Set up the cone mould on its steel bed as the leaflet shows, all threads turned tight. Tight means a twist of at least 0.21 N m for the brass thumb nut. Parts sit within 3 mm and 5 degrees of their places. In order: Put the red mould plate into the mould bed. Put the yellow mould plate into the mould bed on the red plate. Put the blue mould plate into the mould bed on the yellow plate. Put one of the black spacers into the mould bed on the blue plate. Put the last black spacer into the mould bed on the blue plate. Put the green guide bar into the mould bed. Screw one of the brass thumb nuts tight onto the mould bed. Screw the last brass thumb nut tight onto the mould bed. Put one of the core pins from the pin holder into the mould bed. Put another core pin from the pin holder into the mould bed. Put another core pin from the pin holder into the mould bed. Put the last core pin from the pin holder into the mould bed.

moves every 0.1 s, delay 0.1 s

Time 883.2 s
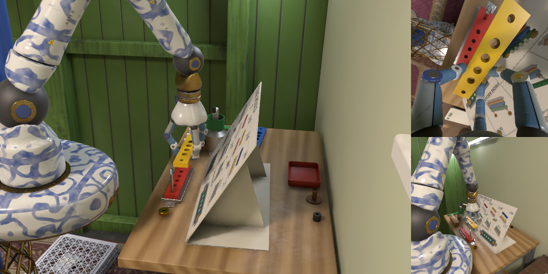C525 R488637523499600503598501483040t500465647i520514644m480514644e444511494

hold
R499499499
hold
R500499500
Ri498491498m501492499
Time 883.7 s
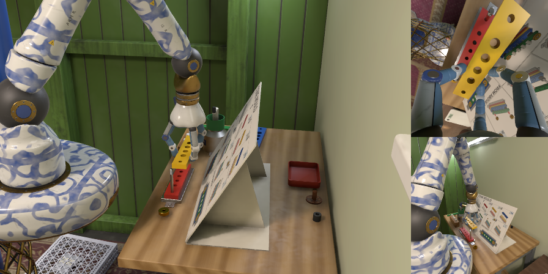C525 R488637523499600503598501483040t500465647i520514644m480514644e444511494

hold
hold
R494501501
R488503502500500501500i499491498m500492499
R485503503501499502500
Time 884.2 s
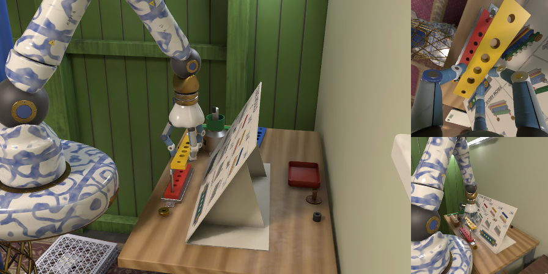C525 R485638524499600503598502483040t500465647i520514644m480514645e444511494

R487503503
R493504501t500512497i500491499m499492499
R498506501
R500507500
R500507500i501492498m498493499
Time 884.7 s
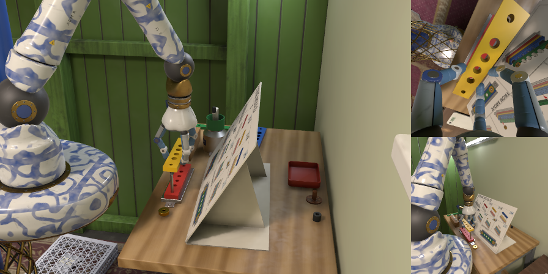C525 R482640525497600504599503484040t500465647i520514645m479513645e444511494

R500506500i501493498m498494499
R500505500t500512497
R500503500i501493499
Rt500513496i500492498m500493499
Rt500514496i499491498m500492499
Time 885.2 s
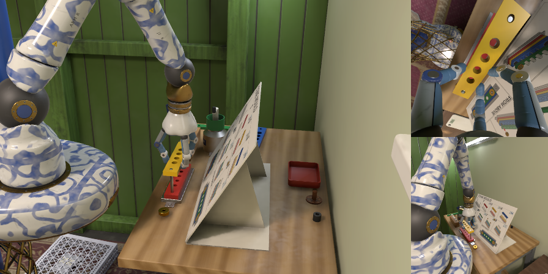C525 R482643525497600504599503484041t500465647i520514644m479514644e446512496

hold
hold
hold
R500499499500500501500
Ri500492499
R500502500
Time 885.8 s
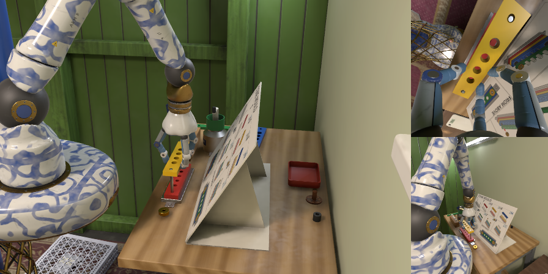C525 R482643524497600504599504484040t500465647i520513644m480513644e446512495

R500504500
R500504500
R500503500t500513496i501492498m498493499
R500501500
hold
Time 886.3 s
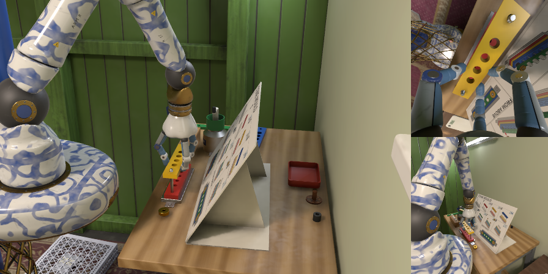C525 R482645525497600504599504484040t500465647i520514644m479513644e448513496

Ri500492499m499493499
Rt500515496i499491499m500492499
R500504500t500515495i498491498m501492498
R500512500i499491498
R500519500t500514496i500491498m499492499
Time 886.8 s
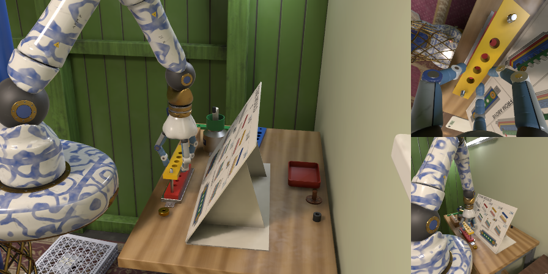C525 R482647524496600504599504484040t500465647i520513645m480513644e449515497

R500522500
R500521500
R500516500
R500510499
R500503499500500499500
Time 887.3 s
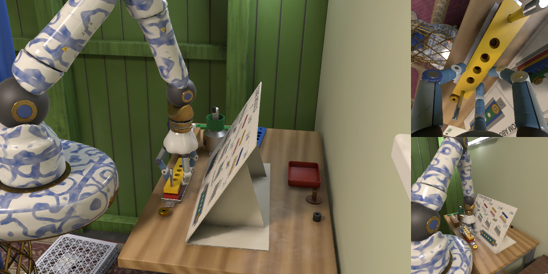C525 R482656525496600504599504484040t500465647i520513645m479513644e455520500

R500500500
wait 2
Rt500507498i500496499m499497500
Rt500501500i499500500m501500500
Rt500499500i501500500m499500500
Rt500499500i502500500m498500500
Rt500498500i503501500m497501500
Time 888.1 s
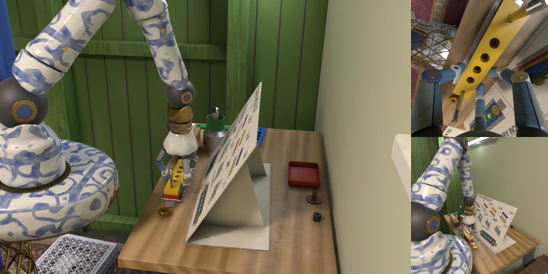C525 R482657524497600504599503484044t500462647i521515645m479514644e455521501

Rt500498500i503501500m497501500
Rt500492499i513506501m488506501
Rt500494499i513506501m488506501
Rt500498499m490505501
Rt500502500i505502501m494502501
hold
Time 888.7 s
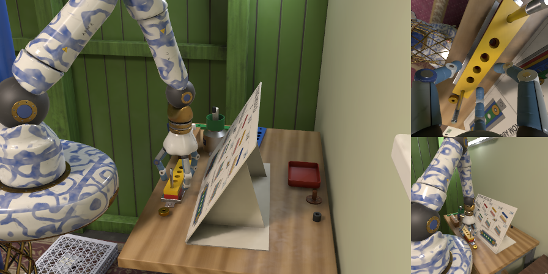C525 R482657524497600504599504484066t500456646i534521646m466520646e455521501

Ri502500501
R500493500
R500482500
R505470503504500493500
R512461507510501482500
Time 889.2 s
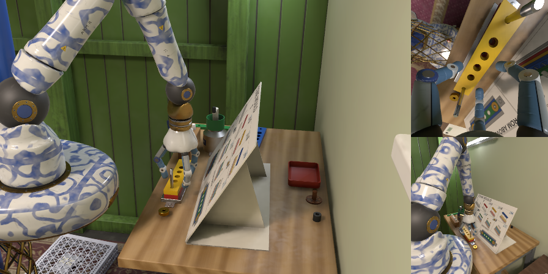C525 R482652525498600505599502484068t500458647i537521647m464521646e450516498

R519456511514502475500
R524457515516502472500
R529459517515502473500
R530459517513503477500
R530460518510502485500
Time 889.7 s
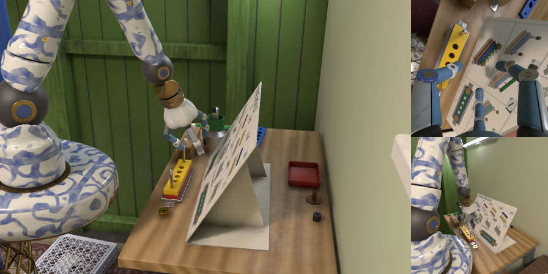C525 R496629533542586529590464476068t500458647i537521647m464521646e433505490

R529464518505502493500
R525470515501502499500
R517479511499501501500
R510488506499500501500
R504495502
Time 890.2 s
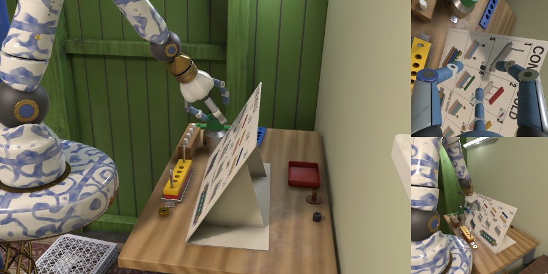C525 R508613541549581532586459471068t500458647i537521647m464521646e430503490

hold
hold
hold
B500502500
B500508500
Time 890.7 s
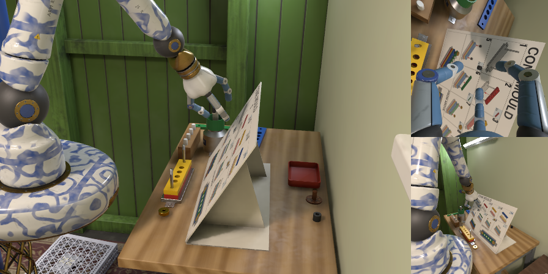C525 R509612541549581532586459471068t500458647i537521647m464521646e430503490

B500517500
B500526500
B500533500
B500538500
B500541500
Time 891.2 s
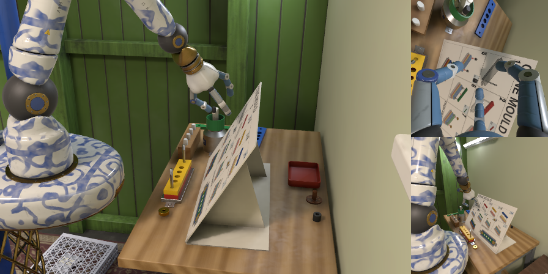C525 R511613555549581532586459471068t500458647i537521647m464521646e432503504

B499544500
B499545500
B500542500
B500538500
B500533500
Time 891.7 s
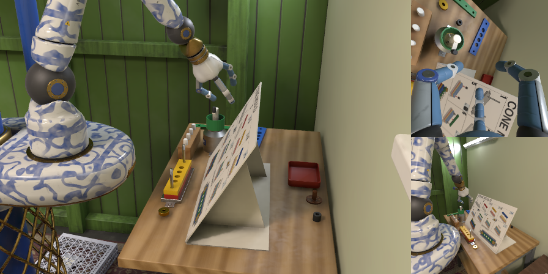C525 R515613578549581532586459471068t500458647i537521647m464521646e436503527

B500526500
B500519500
B500510500
hold
hold
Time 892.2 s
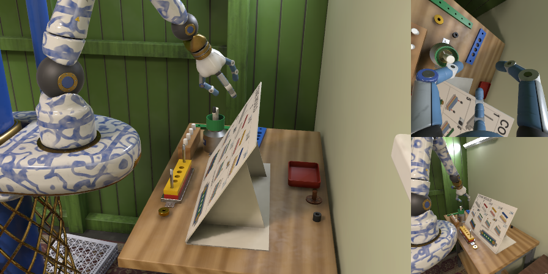C525 R516613587549581532586459471068t500458647i537521647m464521646e437503535

hold
hold
hold
hold
R508506505498501504500
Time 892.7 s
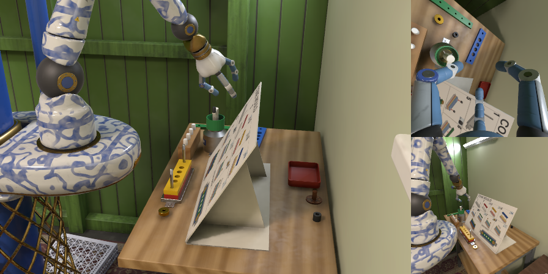C525 R516613586549581532586459471068t500458647i537521647m464521646e437503535

R518514511496501508500
R528524517494501512500
R533531520493502515500
R534538521492502516500
R532542520491502515500
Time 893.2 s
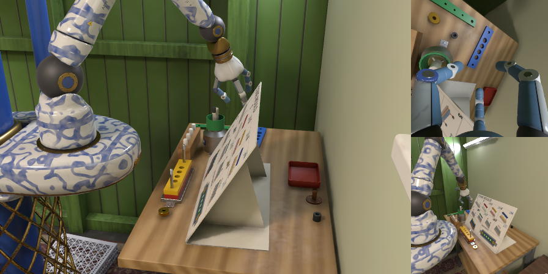C525 R530627595530593520593476473068t500458647i537521647m464521646e456517549

R529544518491501514500
R528545517492501514500
R527544516492501513500
R523540514492501511500
R517530511494500508500
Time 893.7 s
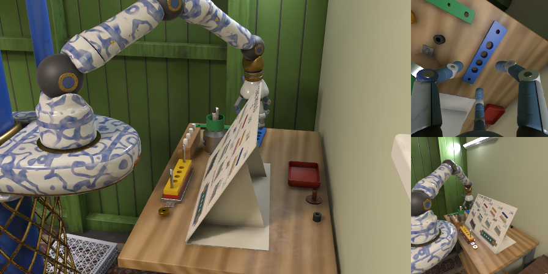C525 R543651603504600503596497473068t500458647i537521647m464521646e477553563

R511519507497500504500
R505508504
R502502502500500500500
R501499501
hold
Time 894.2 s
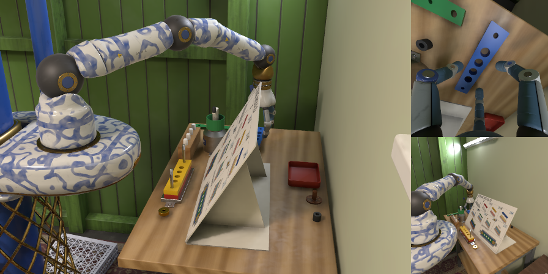C525 R546656605500600500596500473068t500458647i537521647m464521646e480566565

hold
hold
R500509499
R500517499t500503500i497499500m502499500
R501519500t500508500i492496500m507496500
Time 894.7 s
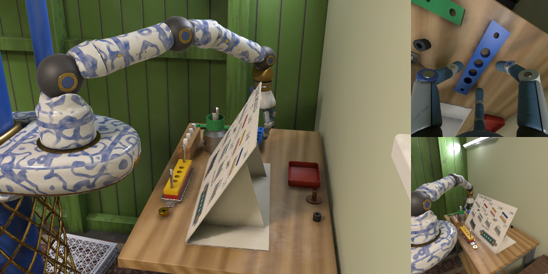C525 R546660605500600500596500473067t500458647i536521647m464520646e481568565

R501514500t500506500i495497500m504498500
R500508499t500504499i494496498m506497499
R500503500t500508498i490494497m510494498
Rt500513496i484491494m516491495
R500501500i487492496
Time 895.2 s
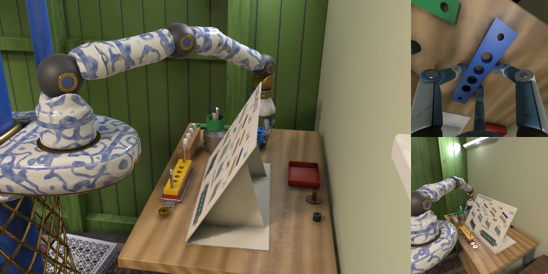C525 R546664605500600500596500473046t500466646i524516645m475516645e481571565

Rt500514497i491492497m510492497
Rt500513497i495492498m505492498
R500502500i496491498
Rm503491498
hold
Ri496490497m503490497
hold
Ri497489497m503490497
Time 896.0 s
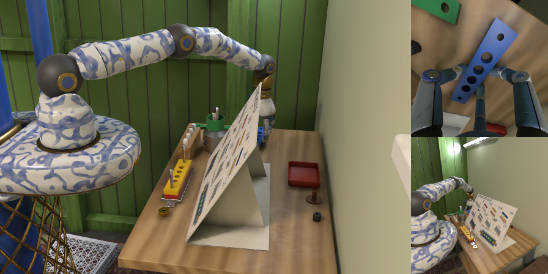C525 R546664605500600500596500473041t500466646i521515644m479515645e481571565

R500500500
R499491499i498489498m502490498
R498480499
R492466496500500500500i492494497m508494497
R485457493499500501500
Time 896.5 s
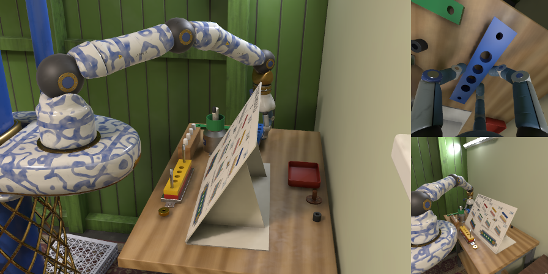C525 R544656604500600500596500473041t500465647i521514645m479514645e480563564

R478453491499499501500
R474453489498499502500t500513496i494493497m505493497
R472454487498499502500t500512497i496493498m503493498
R471456485498498502500t500511497i498494498m501493498
R469458483499498502500t500510497i499494498
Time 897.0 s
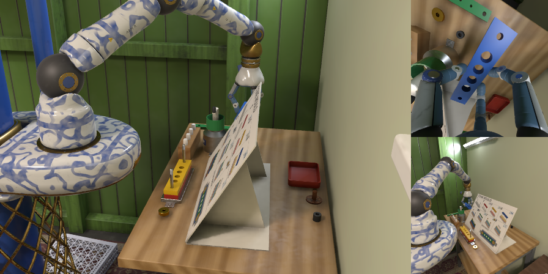C525 R531632598499600498597501475040t500466647i520515645m481515644e469536560

R468461480499498502500i499494499m500494499
R464467477500497502500i498495499m502496499
R461475474501497501500t500511497i497495498m503495498
R458485472502497500500
R455494471502498500500
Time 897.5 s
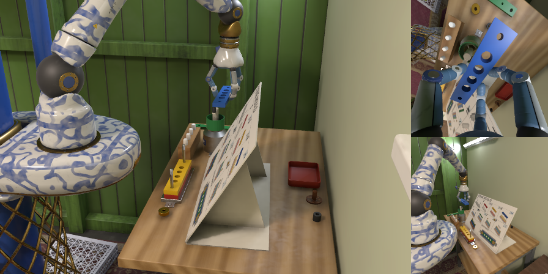C525 R512617585498600499598502480040t500466647i520515644m480515644e452514548

R456505471502498500500
R459515473501498500500
R467522476
R476526479499500500500
R487522485499501500500t500511497i496494498m504494498
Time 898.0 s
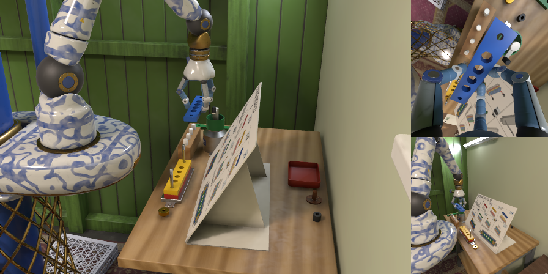C525 R493626571500600501598501482040t500466647i519515644m480515644e442506540

R493514490
R497506496
hold
R500500500499500500500
hold
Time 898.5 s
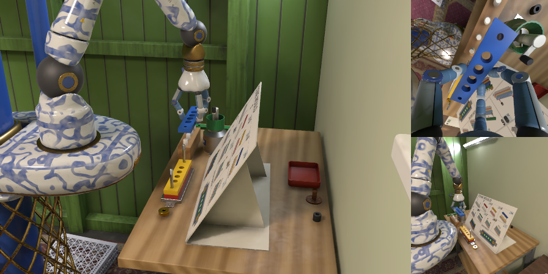C525 R491630568500600500598501481040t500466647i519515644m481515644e443507540

hold
R500499500 B500499500
B501492500
B502479500
B504465500
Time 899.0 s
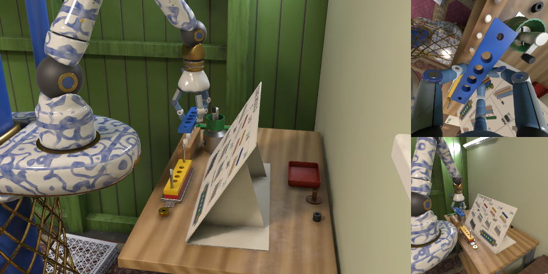C525 R491630565500600500598500481040t500466647i519515644m481515644e443507537

B505454500
B505448500
B505447500
B505451500
B504460499
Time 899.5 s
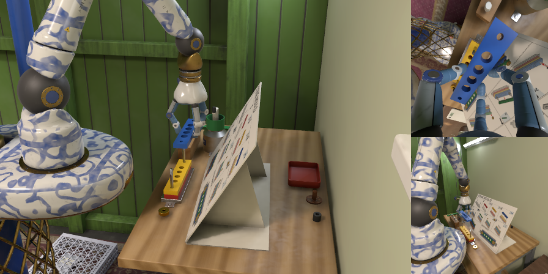C525 R489629538500600500598500481040t500466647i519515644m481515644e441507510

B503472499
B501486500
hold
hold
hold
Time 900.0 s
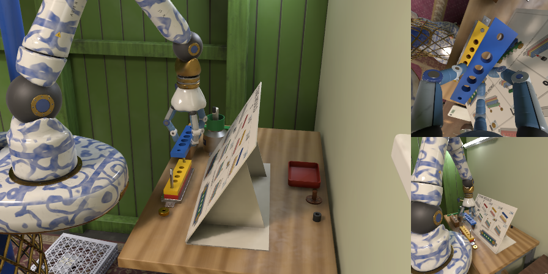C525 R488629531500600500598500481040t500466647i519515644m481515644e440507502

hold
hold
hold
R500508498
R501517497500499500500
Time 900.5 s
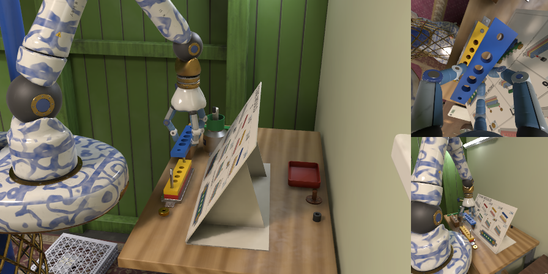C525 R488631530500600500598500481040t500466647i519515644m481515644e441507503

R501518497
R501514497500499500500
R500508498500499500500
hold
hold
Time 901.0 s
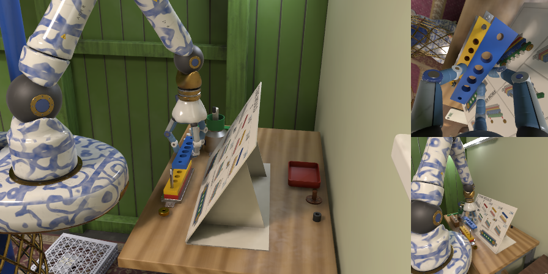C525 R489637529499600500599501483040t500466647i519515644m481515644e445510505

hold
hold
R494500501500500501500
R488502502501500502500
R486502503501500502500
R488502502501500502500
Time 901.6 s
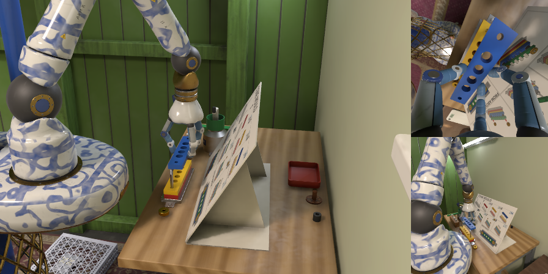C525 R485638530497600501599503483040t500466647i519515644m481515644e444509505

R493504501501500502500
R497506500
R499507500
R500507500
R500506499
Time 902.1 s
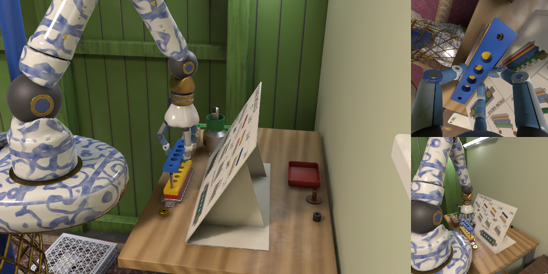C525 R483641530496600501598505483040t500466647i519515644m481515644e446511505

R501506499
hold
R500501500
hold
hold
R500499500
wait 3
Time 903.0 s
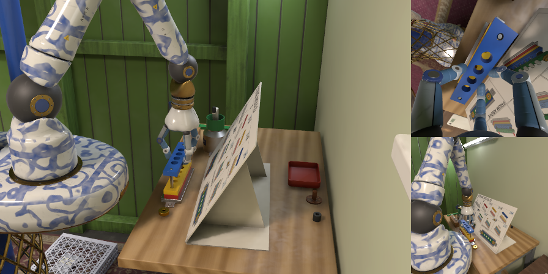C525 R483643530496600502598505483040t500466647i519515644m481515644e448512506

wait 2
R500501501
R500503501
R500504500
R500503499
R500499500
R500499500
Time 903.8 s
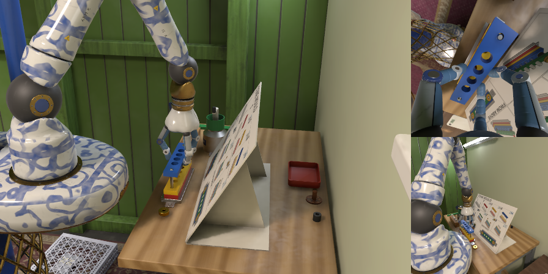C525 R483644530495600502598505483039t500466647i519515644m481515644e448512506

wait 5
R500499500
R500498499
R500499499
R500502500
R500503500
